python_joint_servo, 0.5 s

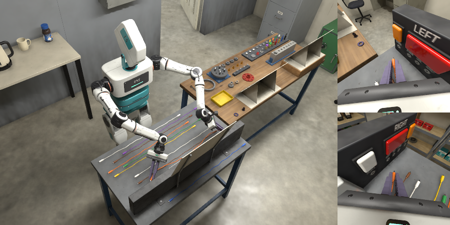R joints 91 10 -124 65 -116 80 -57, 641 -245 55, 38 -60 -71, -85 -53 -1, 11. L joints 90 35 -118 74 -129 73 -66, 641 409 55, 39 58 -71, 84 -54 3, 11. Torso joints 380. Base. Camera 1400 -822 1716, -50 45 -74, 63 77 4
right.servo_j([1.597, 0.175, -2.172, 1.129, -2.019, 1.401, -0.991])
right.gripper.move(0.011)
left.servo_j([1.566, 0.609, -2.062, 1.288, -2.248, 1.274, -1.158])
left.gripper.move(0.011)
torso.move(0.380)
base.move(0.000, 0.000, 0.000)

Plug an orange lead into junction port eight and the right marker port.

right.servo_j([1.745, 0.501, -2.195, 1.583, -2.219, 1.284, -1.087])
right.gripper.move(0.000)
left.servo_j([1.656, 0.623, -2.042, 1.648, -2.326, 1.314, -1.120])
left.gripper.move(0.000)
torso.move(0.384)
